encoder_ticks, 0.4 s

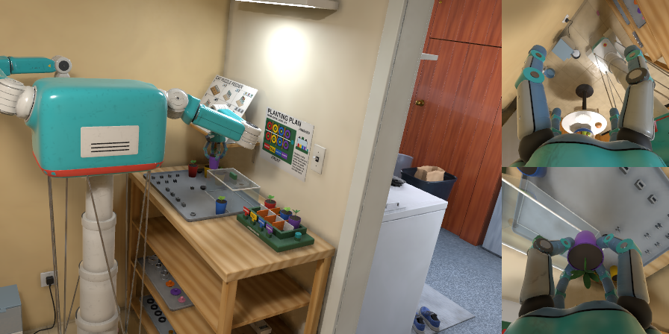R joints -37 62 35 119 72 -97 12, 188 -579 216, 0 0 -100, 98 -19 0, 46, tips 0 -30 123, 30 0 123, 0 30 123, -30 0 123. L joints 92 34 -71 97 -83 92 -8, 415 51 365, 0 0 -100, 0 -100 0, 126, tips 0 73 123, 73 0 123, 0 -73 123, -73 0 123. Torso joints 666. Base. Camera -1573 418 872, 78 -54 -32, -53 -84 12
1627,2755,2446,3399,2865,941,2184,46,0,-30,123,30,0,123,0,30,123,-30,0,123,3096,2436,1244,3154,1109,3100,1957,126,0,73,123,73,0,123,0,-73,123,-73,0,123,666,0,0,2048

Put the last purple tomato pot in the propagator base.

1454,2591,2594,3461,2836,942,2115,31,0,-20,120,16,0,119,0,15,119,-17,0,119,3095,2436,1243,3154,1107,3099,1956,126,0,73,123,73,0,123,0,-73,123,-73,0,123,667,0,0,2048
